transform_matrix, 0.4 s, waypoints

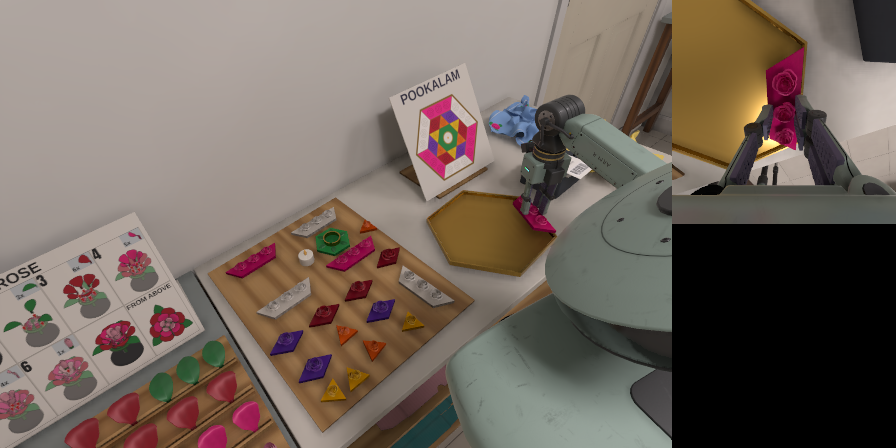R 577 -369 60, 0 0 -100, -23 -97 0, 27. Base. Camera 66 314 761, 69 -23 -68, -41 -90 -12
matrix: 0.973 -0.229 -0.002 0.577 -0.229 -0.973 -0.001 -0.369 -0.001 0.002 -1.000 0.060; gripper: 0.027
base: 0.000 0.000 0.000

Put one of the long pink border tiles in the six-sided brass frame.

matrix: 0.974 -0.229 -0.001 0.578 -0.229 -0.974 -0.001 -0.368 -0.001 0.001 -1.000 0.050; gripper: 0.000
